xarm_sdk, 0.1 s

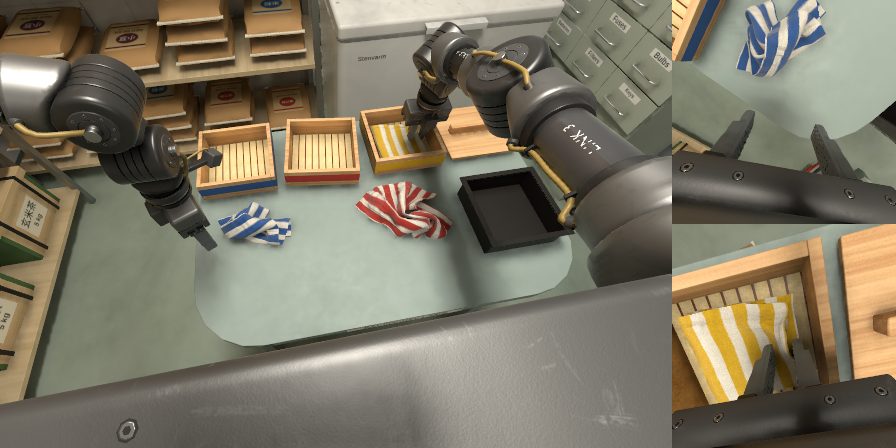R 709 -351 37, 14 0 -99, 0 -100 0, 22. L 441 191 151, 0 0 -100, -91 -42 0, 70. Camera 115 -12 673, 48 -9 -87, -18 -98 0
right.set_servo_cartesian([709.4, -350.9, 37.5, 179.9, -8.2, -0.1])
right.set_gripper_position(171)
left.set_servo_cartesian([440.6, 190.9, 150.9, -179.8, -0.2, -65.1])
left.set_gripper_position(538)

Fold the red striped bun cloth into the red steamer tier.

right.set_servo_cartesian([709.6, -350.9, 41.3, 179.9, -8.2, -0.1])
left.set_servo_cartesian([440.6, 190.8, 150.9, -179.8, -0.2, -65.1])
